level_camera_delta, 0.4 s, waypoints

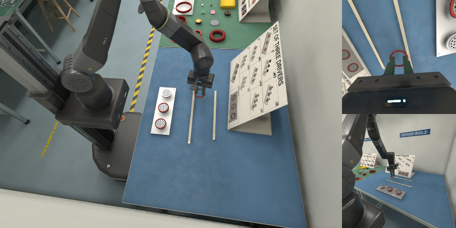R 70 776 534, 0 100 0, -95 0 33, 22. Base. Camera 840, -8 88 47, 100 9 0

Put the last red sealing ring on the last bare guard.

R407500516500500500503 B500500500
